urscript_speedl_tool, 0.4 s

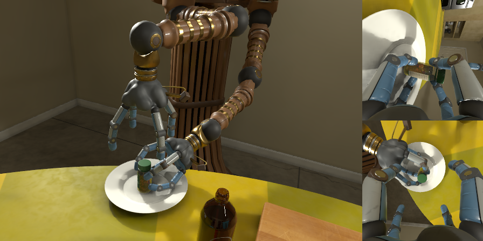R -78 407 690, 0 100 0, -86 0 -52, 164, tips 0 -85 184, 97 0 181, 0 98 182, -98 0 181. L -73 558 694, -74 34 -58, 25 -66 -70, 55, tips 0 36 178, 34 4 178, -2 -38 178, -39 0 179. Camera 614, 3 45 89, 100 -7 0

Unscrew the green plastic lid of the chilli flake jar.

speedl(in_tool([0.001, 0.002, 0.046, 0.00, 0.00, -0.04]), a=5) # right
rq_move(65) # right
set_thumb([0.000, 0.041, -0.001]) # right
set_index([-0.040, 0.000, -0.001]) # right
set_middle([0.000, -0.035, -0.001]) # right
set_ring([0.037, 0.000, -0.001]) # right
speedl(in_tool([0.003, -0.001, 0.000, 0.00, 0.00, 0.00]), a=5) # left
rq_move(177) # left
set_thumb([0.000, 0.012, 0.003]) # left
set_index([0.015, 0.007, 0.002]) # left
set_middle([-0.007, -0.013, 0.002]) # left
set_ring([-0.019, -0.006, 0.002]) # left
